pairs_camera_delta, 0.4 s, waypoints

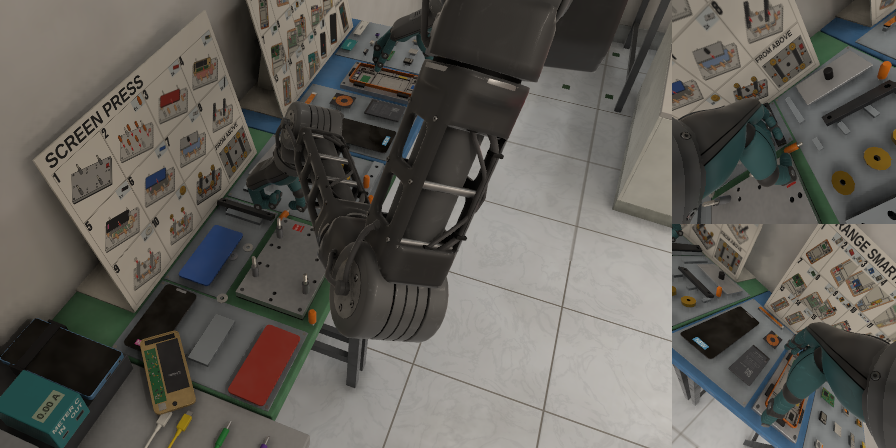R 147 -328 1278, -2 68 73, -98 -16 13, 96, tips 15 -12 123, 21 106 124, 4 106 125, -13 107 122. L -93 -27 1078, 16 72 67, 91 16 -39, 14, tips 17 -26 106, 17 -68 108, 6 -43 75, -10 -40 67. Base. Camera 801, 2 -68 -73

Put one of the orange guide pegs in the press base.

R: position x=+0 y=+0 z=+0 thumb thumb_x=+0 thumb_y=+0 thumb_z=+0 index index_x=+0 index_y=+0 index_z=+0 ring ring_x=+0 ring_y=+0 ring_z=+0 | L: position x=-4 y=-3 z=+6 rotation rx=+6.7 ry=-11.9 rz=+11.2 grip=+1 thumb thumb_x=+0 thumb_y=+0 thumb_z=-1 index index_x=+0 index_y=+0 index_z=+0 middle middle_x=+0 middle_y=+0 middle_z=+0 ring ring_x=+0 ring_y=+0 ring_z=+0 | base forward=+0 left=+0 turn_left=+0.0
